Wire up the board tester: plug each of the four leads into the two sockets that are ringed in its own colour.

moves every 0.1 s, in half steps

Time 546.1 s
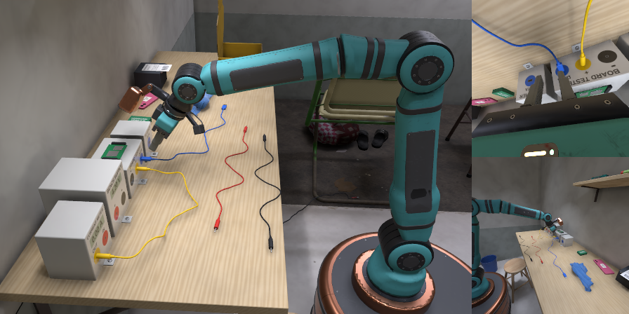C534 R446651491451586513474500403030

R577484650500564500500
R580496659502566500500
R581498661502566500500
R581500661502566500500
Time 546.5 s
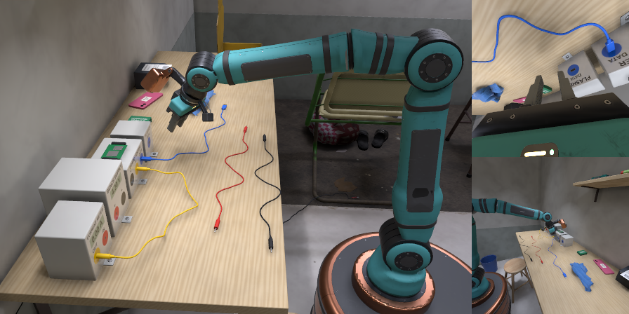C534 R458650515459586528443499418030

R581500661502566498500
R580502659502566498500
R580502659502566498500
R582500659502566500500
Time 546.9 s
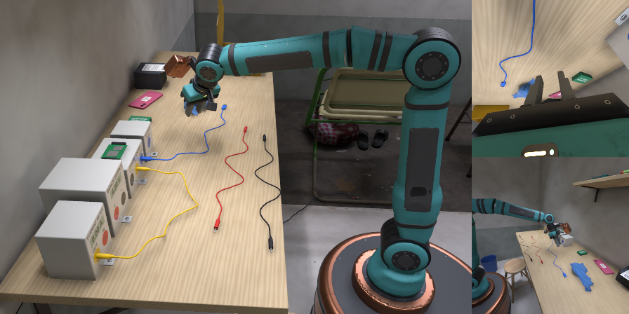C534 R469650540472587541418500443030

R582500659502566500500
R582500659502566500500
R580504659502566498500
R578512654500566498500
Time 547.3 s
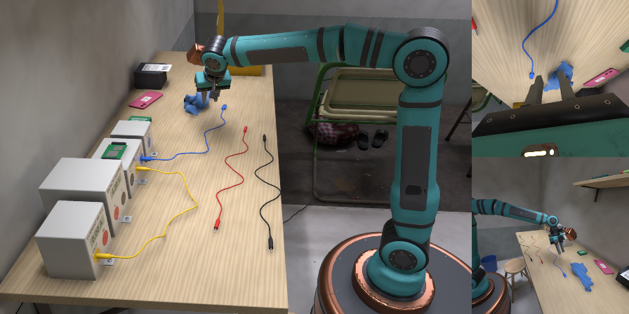C534 R482650566487587548403499476030

R569528634502562498500
R554544606502558498500
R535550570502546498500
R519548540502534500500
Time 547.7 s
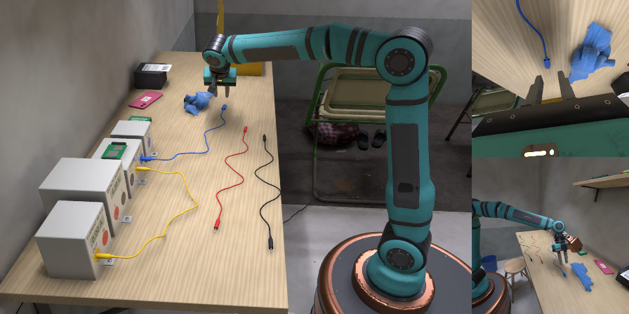C534 R490656585504587549400500508030

R510534519502520500500
R505520507500512500500
R502508502
hold
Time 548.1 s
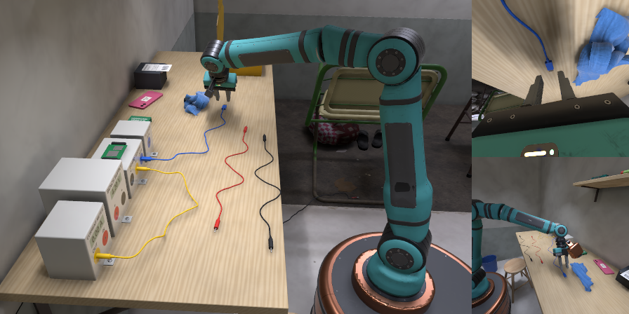C534 R491661587509587549402500517030

R502500498
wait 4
R500496496
hold
hold
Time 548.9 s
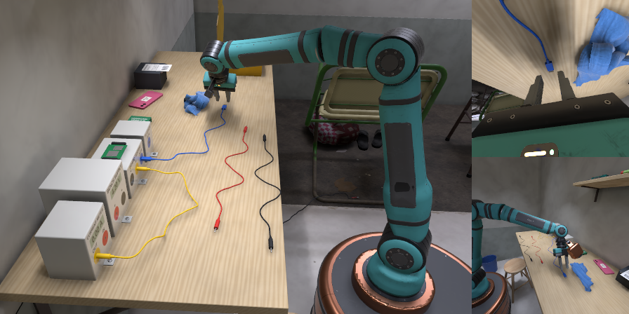C534 R491661587509587549402500518030

R503516506502500500500
R504534516
R504548520
R504546516
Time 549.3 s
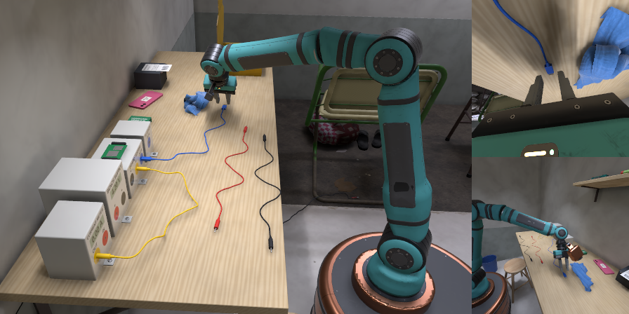C534 R492665589509587549402500518030

R503534508
R502522504
hold
hold
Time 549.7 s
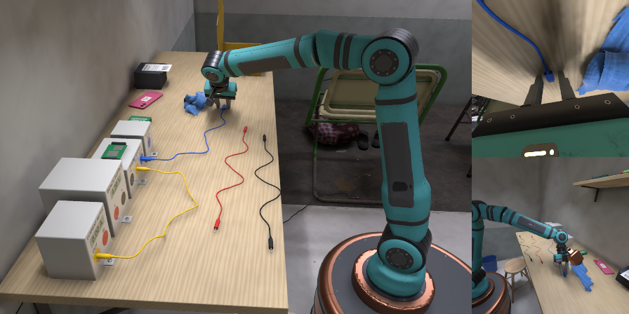C534 R492670590509587549402500518030

hold
R502498498500498500470
hold
hold
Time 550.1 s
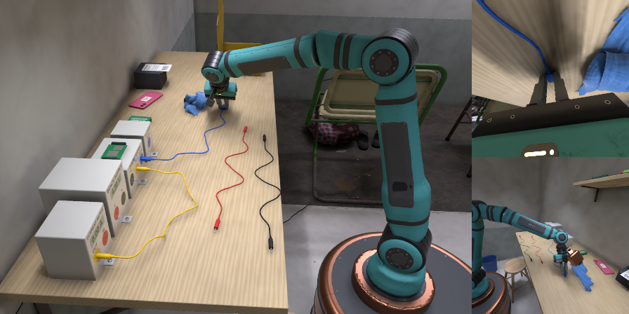C534 R492671591509587549401500517015

hold
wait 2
R502482498502492500500
R500462498502484500500
R497428494500470502500
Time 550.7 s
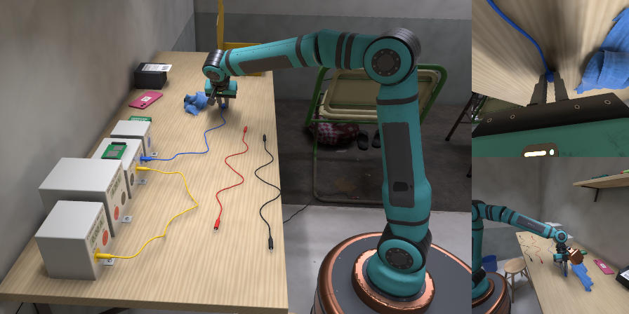C534 R492668591506586550401500512015

R492404485500458502500
R478394456500448502500
R464400424500444500500
R450432391500440500500
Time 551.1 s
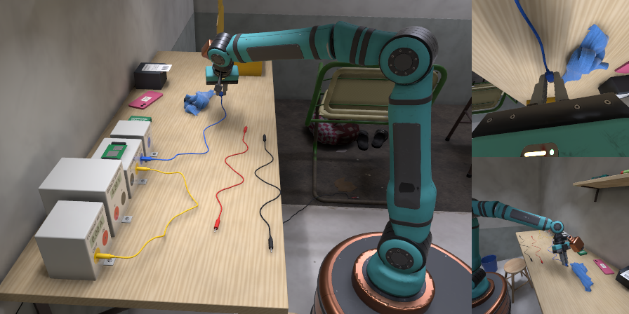C534 R488653584493586550401500485015

R442462370500440500500
R438486361500438502500
R436496355500438502500
R435500353498438502500
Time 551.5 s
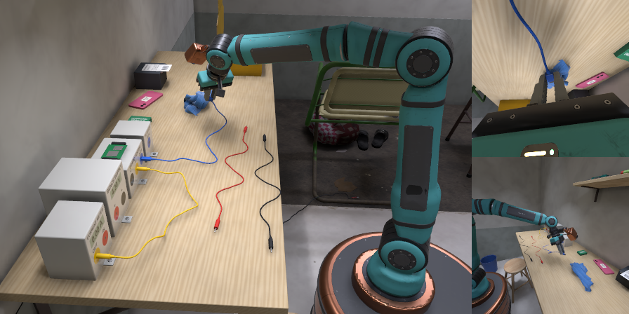C534 R479650562477586545412501453015

R435502353498438500500
R435502353498438500500
R435502353498438500500
R435502353498438502500
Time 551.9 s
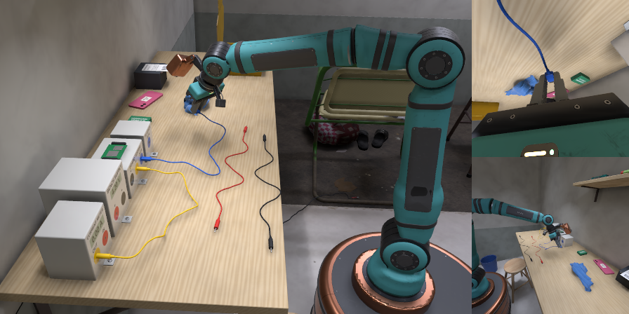C534 R469650539463586535432501426015

R435502353498438502500
R435506353498438500500
R434512359498438500500
R431528380498440500500
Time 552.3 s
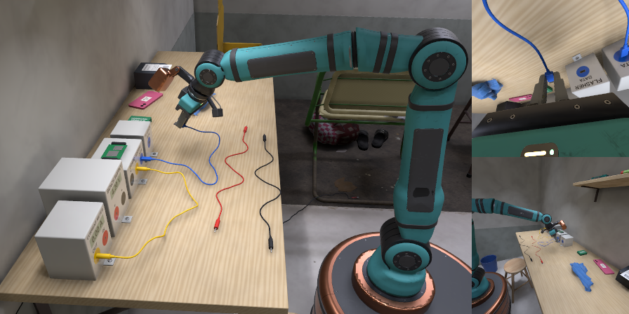C534 R459651516454586521460501408015

R430546408498442500500
R435552444498448500500
R442546473498454500500
R457528491498466500500
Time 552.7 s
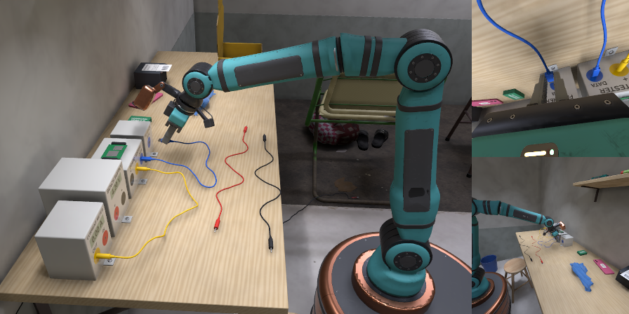C534 R448659507450587507488501401015

R468512500498478502500
R480502500
R490500501
R496498500
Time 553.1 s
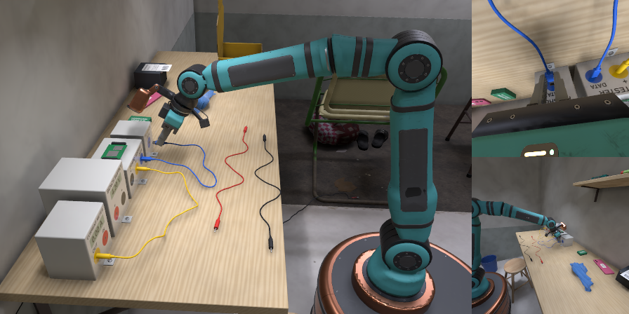C534 R445660507449586503495500400015

R498498500
hold
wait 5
R502498502
hold
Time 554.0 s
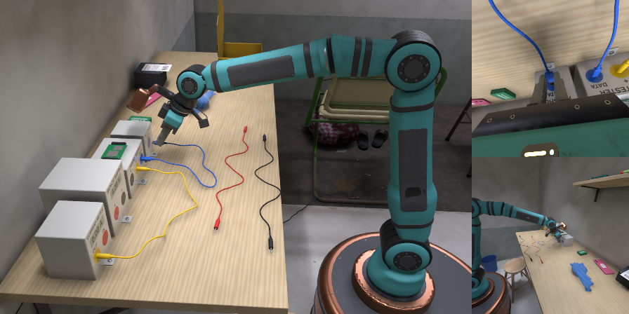C534 R445660507449586503495500400015

hold
R498498502
R494498501
R490496501
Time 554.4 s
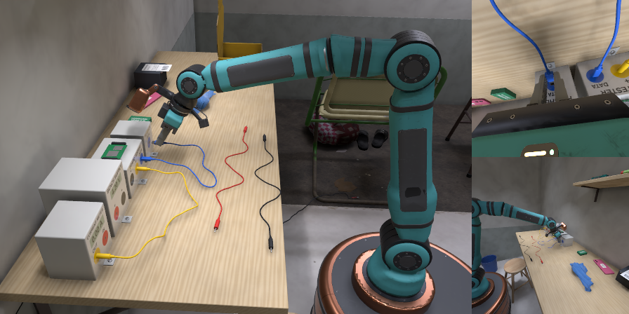C534 R444660507449586503495500400015

R488496499
R488496501
R486498502
R476500501
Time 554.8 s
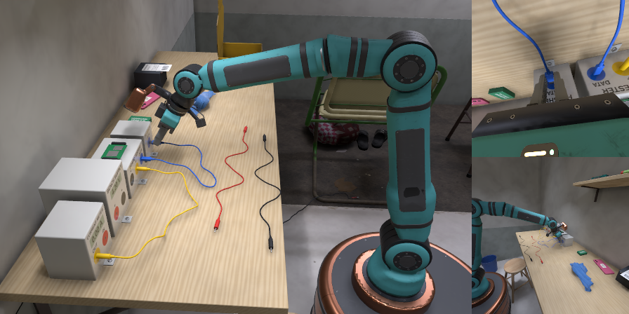C534 R442660507450586502495500400015

R468502502500500500500
R470502504
hold
R490500501
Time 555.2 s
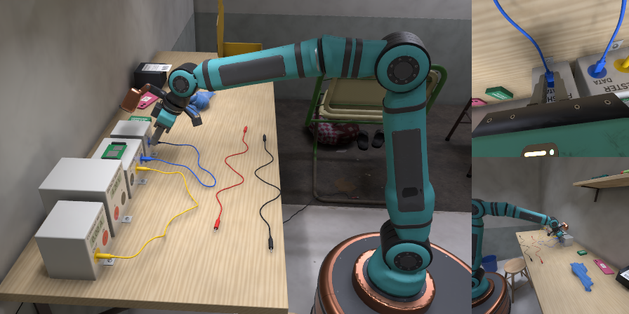C534 R440660507452587502495500400015

R496500502
R498500502
hold
hold
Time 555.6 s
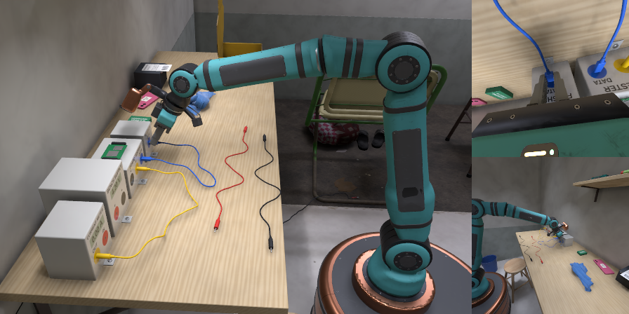C534 R440660507451587502495500400015

hold
R500498502
R502498502
hold
R502498502500500502512
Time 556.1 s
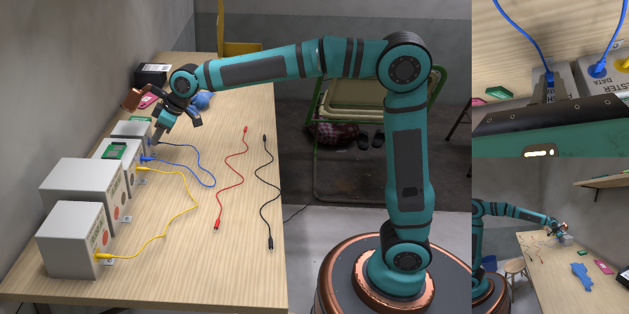C534 R440660507450587502495500400018

hold
hold
hold
hold
hold
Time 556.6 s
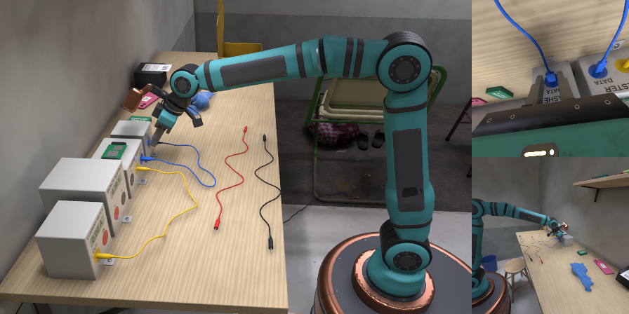C534 R440660507450586502495500400027

R516484498
R532468496
R559444491500492500500
R581428484500484500500
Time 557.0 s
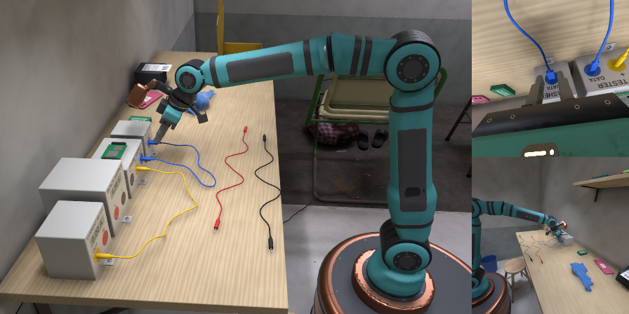C534 R445655507450586501497500400027

R596426464500470500500
R605430439500458500500
R601450409500448500500
R595468385500442500500
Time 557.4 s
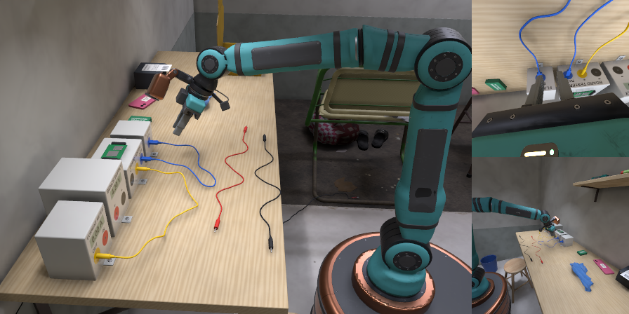C534 R461645498450586491519500402027

R587486370500438498500
R582496365500436498500
R582500363500436498500
R581502361498436500500
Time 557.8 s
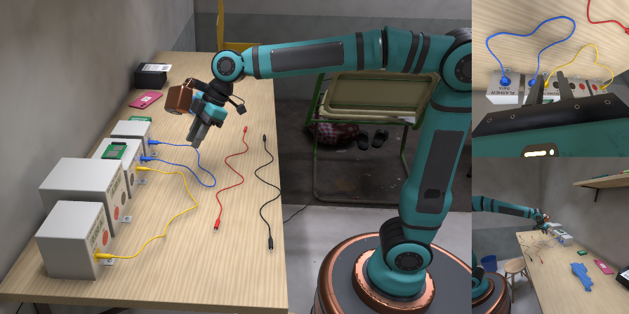C534 R474645477457587475551501414027

R581502361498436498500
R581502361498436498500
R581502361500438498500
R579504361500438500500
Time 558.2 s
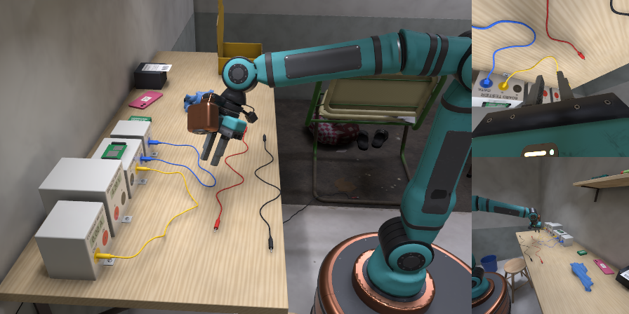C534 R487645455468587462577501436027

R573516362500438500500
R560534368498436498500
R529558394498440498500
R501576425498444498500
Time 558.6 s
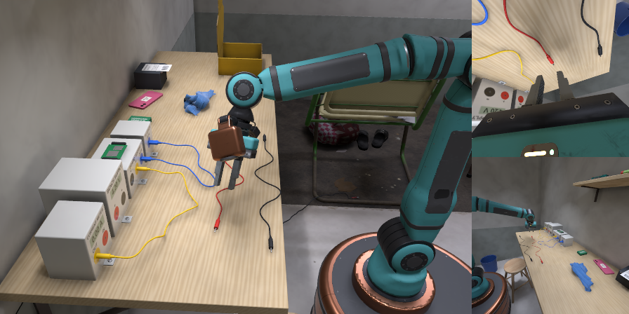C534 R496651436482587454593501464027

R483574458498454498500
R479558476500466498500
R487536490500478498500
R493518495
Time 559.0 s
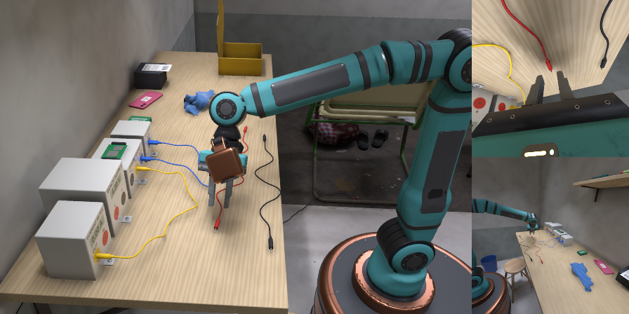C534 R493660432491587451598500483027

R498508498
hold
hold
hold
hold
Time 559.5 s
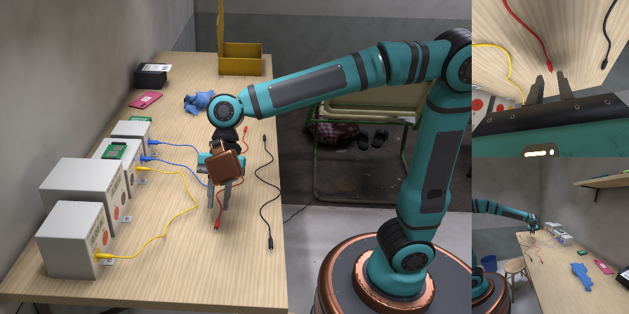C534 R493661432492587451599500484027

R501518494
R498536486500500502500
R498548482
R498546484498500502500
